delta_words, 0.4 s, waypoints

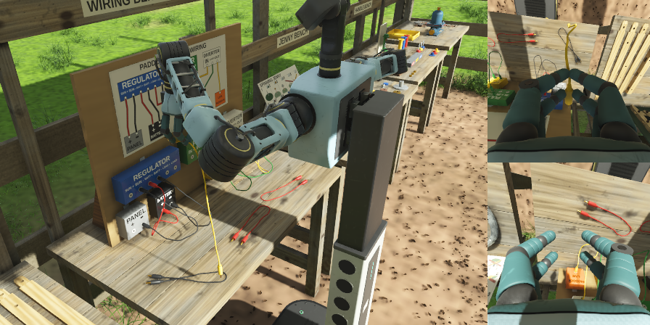R 265 755 1641, -6 100 2, -41 -1 -91, 36, tips 19 -26 131, 19 26 131, -19 26 131, -19 -26 131. L -174 483 988, -1 100 0, -48 0 -88, 0, tips 19 8 129, 19 -7 129, -19 -11 131, -19 12 130. Base. Camera 992, -1 49 87, 100 2 0

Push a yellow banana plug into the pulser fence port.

R right 0 tipaway 0 close 1t500500500i500500500m500499500r500501500 L left 16 away 10 cw 2t500485492i500523486m500528484r500472484 B500500500
